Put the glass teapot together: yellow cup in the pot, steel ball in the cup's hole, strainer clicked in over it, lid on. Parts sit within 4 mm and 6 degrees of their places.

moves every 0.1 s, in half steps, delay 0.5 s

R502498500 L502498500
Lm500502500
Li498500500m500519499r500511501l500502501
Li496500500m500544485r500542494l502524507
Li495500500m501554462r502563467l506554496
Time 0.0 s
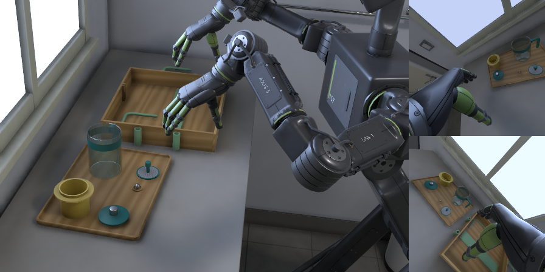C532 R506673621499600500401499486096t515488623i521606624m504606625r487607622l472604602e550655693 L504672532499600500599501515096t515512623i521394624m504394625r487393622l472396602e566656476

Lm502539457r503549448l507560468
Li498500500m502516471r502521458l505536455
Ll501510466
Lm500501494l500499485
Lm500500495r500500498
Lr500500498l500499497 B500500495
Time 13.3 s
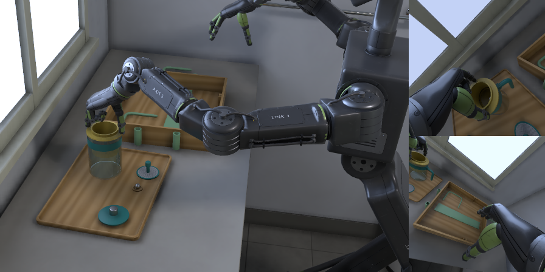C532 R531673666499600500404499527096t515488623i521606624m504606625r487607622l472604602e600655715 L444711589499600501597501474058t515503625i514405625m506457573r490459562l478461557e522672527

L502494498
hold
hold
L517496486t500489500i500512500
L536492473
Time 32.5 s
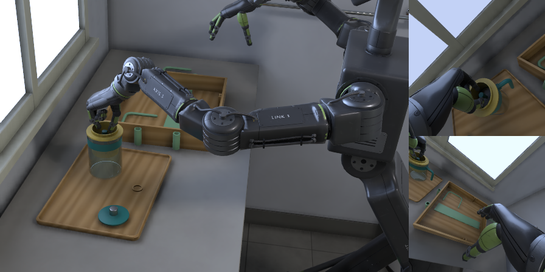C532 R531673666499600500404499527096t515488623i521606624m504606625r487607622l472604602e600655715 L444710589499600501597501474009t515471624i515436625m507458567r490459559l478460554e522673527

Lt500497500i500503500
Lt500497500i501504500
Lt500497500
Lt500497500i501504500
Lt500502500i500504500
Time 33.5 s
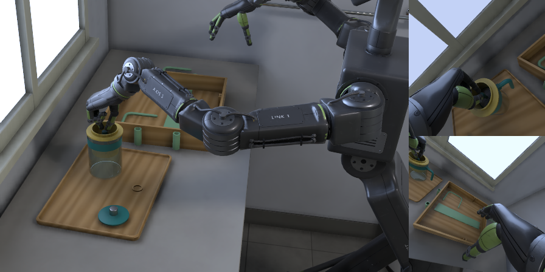C532 R531673666499600500404499527096t515488623i521606624m504606625r487607622l472604602e600655715 L444711589499600501597501474000t515461624i517445625m507457574r490460566l479461560e522673527

L502508500t500495498i500504498m500500497r500500497l501499497
L502510498t500498499i500502499m500500497r500500497l501499498
L502514498t501493498i501507498m500500497r500500497l500500498
L502518496t501494499i501506498m500500497r500499498l500499498
L502522496t501493498i501506498
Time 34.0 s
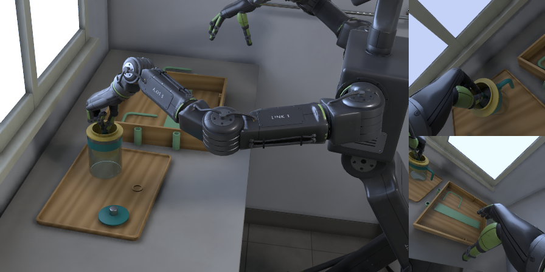C532 R531673666499600500404499527096t515488623i521606624m504606625r487607622l472604602e600655715 L444711589499600501597501474000t515460624i517449625m507457573r490460565l479461558e522673527

L502528496t501492497i501507497
L502532496t501491497i501508497m500499499r500499499
L504536496t502490496i502510496m500499498l500500499
L504540498t502488496i502511496r499499498
L502544496
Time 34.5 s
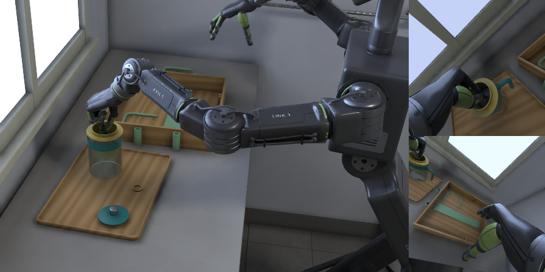C532 R531673666499600500404499527096t515488623i521606624m504606625r487607622l472604602e600655715 L444711589499600501597501474000t515460624i517448625m507457569r490460561l479460555e522672528

L498502498500500500500t502487496i502513495m500500498r500499498l500499498
L500502498498500498500
hold
L504504496500500498500t502487495m500499499r500499499
Lt502486495
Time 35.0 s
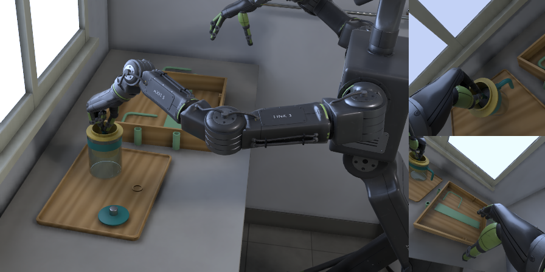C532 R531673666499600500404499527096t515488623i521606624m504606625r487607622l472604602e600655715 L444712589498600502597503474000t514460624i517448625m507456566r490458559l479459553e522673528

L504504496
hold
L506484495498500498500
L506456495
L504450500
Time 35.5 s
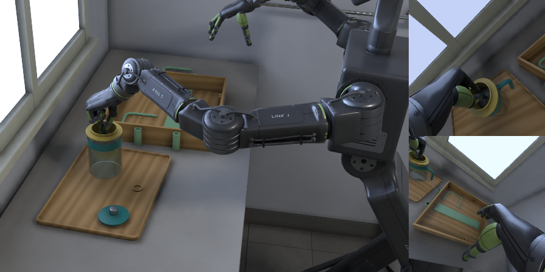C532 R531674667499600500404499527096t515488623i521606624m504606625r487607622l472604602e600655715 L444711590499600501597501474000t514459624i517449625m507455564r490457557l478458551e522672528

hold
L502494498
hold
hold
L505490486t502491496i502508496m500501501r500501501l500500501
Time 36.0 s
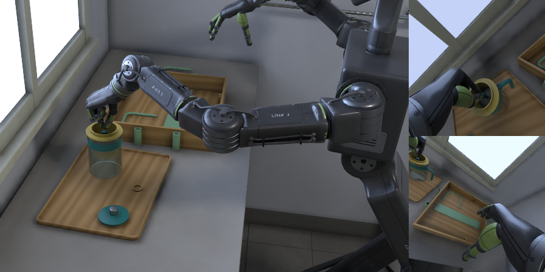C532 R531674667499600500404499527096t515488623i521606624m504606625r487607622l472604602e600655715 L444710589500600500597500474000t514458624i517449625m507455563r490457556l478458551e521670528

L509480469t502504499i500496499m500501505r500502503l501501504
L517486440t501516501i499484501m500503507r500501505l501502506
L522502414t500518501i498482501m499501509r500502508l501502507
L525518397l500501504e526512407
L525524395i499494500
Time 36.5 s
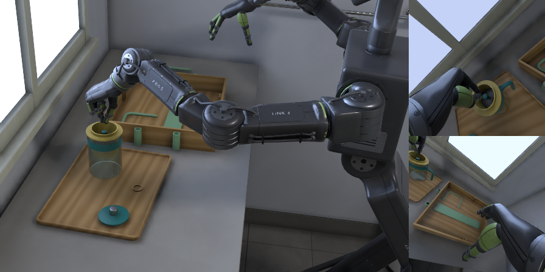C532 R531673666499600500404499527096t515488623i521606624m504606625r487607622l472604602e600655715 L444705589500600500597500474000t514458624i517449625m507455563r490457556l478458551e521669528

L525530397l500500501
L526536403
L524544408
L522552414
L520562428
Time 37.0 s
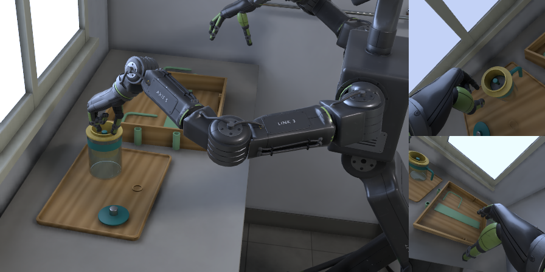C532 R531673666499600500404499527096t515488623i521606624m504606625r487607622l472604602e600655715 L448704572499600500597501474016t515475624i515431626m506457573r490460565l479461559e525671511

L513568449
L509560471
L505544486500500500500
L504522498t500499500
L502506502
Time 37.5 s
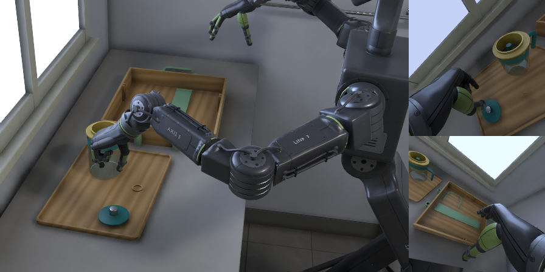C532 R531673666499600500404499527096t515488623i521606624m504606625r487607622l472604602e600655715 L454714549499600501597501474019t515477624i515430626m506457574r490460566l479461560e537676490

hold
hold
hold
hold
hold
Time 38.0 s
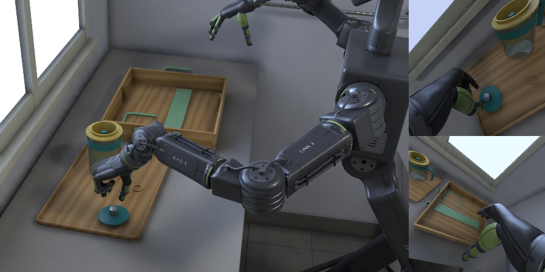C532 R531673666499600500404499527096t515488623i521606624m504606625r487607622l472604602e600655715 L456730538500600501597500474019t515477624i515430626m506456574r490460566l479461560e541680485

L502498502
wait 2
L504514500e498500502
L504532500e500504502
L504544500
L504546502
L502532500
L502518500
